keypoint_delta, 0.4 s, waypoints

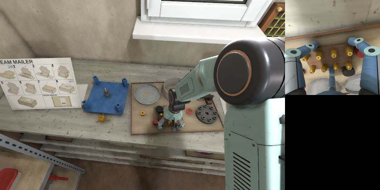R 149 701 326, -1 100 1, -81 -1 59, 98, tips 0 -51 147, 54 21 146, -54 29 146. Base. Camera 1545, 0 81 59, 100 0 0

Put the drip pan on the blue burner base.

R499499496487500508515500492t500500500i468504497m546478490 B500500500
